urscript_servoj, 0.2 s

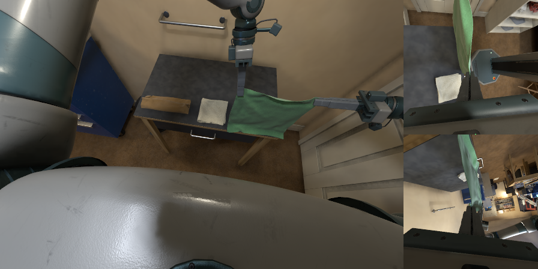R joints 29 80 -47 98 158 -59 100, 510 -361 1025, 20 94 -29, -90 29 33, 2. L joints 109 6 -120 90 135 -61 -25, 514 -80 1022, -33 -17 -93, -94 0 33, 2. Torso joints 769. Base. Camera 115 6 1471, 41 7 -91, 15 -99 0
servoj([0.4979, 1.3927, -0.8269, 1.7062, 2.7593, -1.0295, 1.7479]) # right
rq_move(251) # right
servoj([1.8946, 0.0995, -2.0950, 1.5716, 2.3556, -1.0605, -0.4441]) # left
rq_move(251) # left
set_torso([0.769])
set_base([0.000, 0.000, 0.0000])

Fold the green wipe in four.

servoj([0.5365, 1.3257, -0.8248, 1.6349, 2.7030, -1.0509, 1.7518]) # right
rq_move(255) # right
servoj([1.8846, 0.0838, -2.1155, 1.5183, 2.3349, -1.0501, -0.4763]) # left
rq_move(255) # left
